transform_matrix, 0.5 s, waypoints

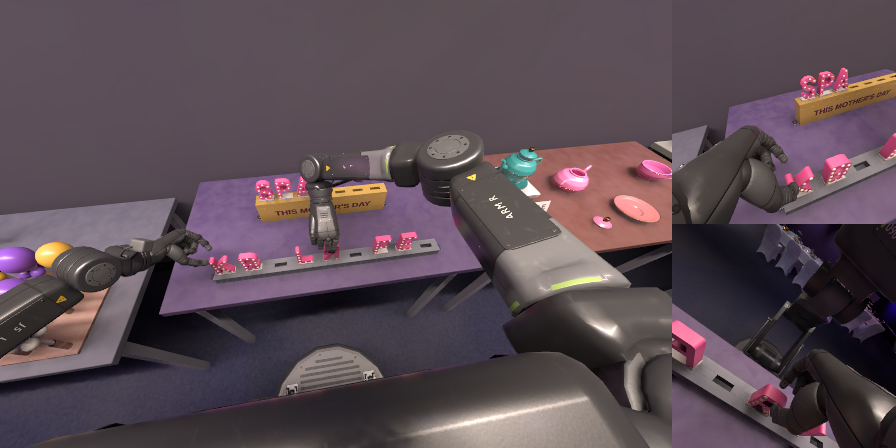R 419 -46 860, 0 0 -100, -100 -1 0, 14, tips 15 26 124, 15 67 126, 6 44 74, -10 40 66, -21 39 59. L 421 296 881, 0 -50 -87, -100 0 0, 18, tips 15 -24 124, 15 -70 126, 6 -43 74, -10 -40 66, -22 -39 59. Base. Head -8 52. Camera 74 -8 1416, 60 -9 -80, -15 -99 0
right matrix: 0.010 -1.000 -0.004 0.419 -1.000 -0.010 -0.002 -0.046 0.002 0.004 -1.000 0.860; gripper: 0.014; thumb: 0.015 0.026 0.124; index: 0.015 0.067 0.126; middle: 0.006 0.044 0.074; ring: -0.010 0.040 0.066; little: -0.021 0.039 0.059
left matrix: 0.000 -1.000 0.003 0.421 -0.868 -0.002 -0.497 0.296 0.497 -0.002 -0.868 0.881; gripper: 0.018; thumb: 0.015 -0.024 0.124; index: 0.015 -0.070 0.126; middle: 0.006 -0.043 0.074; ring: -0.010 -0.040 0.066; little: -0.022 -0.039 0.059
base: 0.000 0.000 0.000
head: -0.146 0.907

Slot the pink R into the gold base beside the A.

right matrix: 0.001 -1.000 -0.002 0.420 -1.000 -0.001 0.002 -0.046 -0.002 0.002 -1.000 0.855; gripper: 0.000; thumb: 0.015 0.031 0.125; index: 0.015 0.057 0.125; ring: -0.010 0.039 0.064
left matrix: 0.000 -1.000 0.003 0.421 -0.868 -0.002 -0.497 0.297 0.497 -0.003 -0.868 0.880; thumb: 0.016 -0.024 0.124; index: 0.016 -0.070 0.126; middle: 0.007 -0.044 0.074; ring: -0.010 -0.040 0.065; little: -0.021 -0.039 0.059
head: -0.144 0.906
